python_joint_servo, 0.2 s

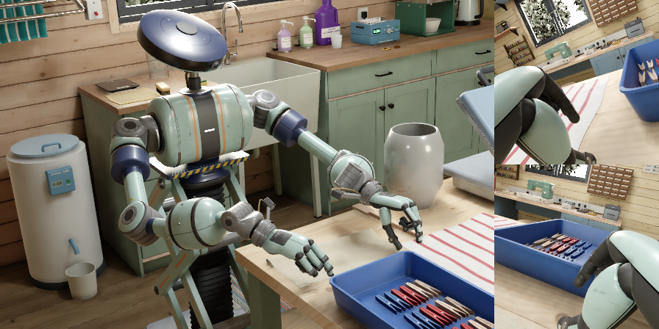R joints 64 20 -45 67 -130 43 -152, 787 -76 45, 30 48 -82, 91 10 40, 25, tips 15 19 124, 15 75 125, 6 44 74, -10 40 66. L joints 62 21 -49 78 1 -67 70, 791 173 45, 54 -2 -84, -78 -39 -49, 25, tips 15 -19 125, 15 -74 126, 6 -43 74, -10 -40 66. Torso joints 275. Camera 1871 -827 788, -83 45 -34, 50 87 -7
right.servo_j([1.121, 0.351, -0.786, 1.171, -2.266, 0.754, -2.654])
right.gripper.move(0.025)
right.move_thumb(0.015, 0.019, 0.124)
right.move_index(0.015, 0.075, 0.125)
right.move_middle(0.006, 0.044, 0.074)
right.move_ring(-0.010, 0.040, 0.066)
left.servo_j([1.082, 0.365, -0.855, 1.360, 0.017, -1.177, 1.218])
left.gripper.move(0.025)
left.move_thumb(0.015, -0.019, 0.125)
left.move_index(0.015, -0.074, 0.126)
left.move_middle(0.006, -0.043, 0.074)
left.move_ring(-0.010, -0.040, 0.066)
torso.move(0.275)

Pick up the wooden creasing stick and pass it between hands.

right.servo_j([1.139, 0.372, -0.781, 1.236, -2.280, 0.809, -2.605])
right.move_middle(0.006, 0.043, 0.074)
right.move_ring(-0.010, 0.040, 0.065)
left.servo_j([1.113, 0.389, -0.864, 1.421, 0.054, -1.237, 1.211])
left.move_index(0.015, -0.074, 0.125)
left.move_middle(0.006, -0.043, 0.075)
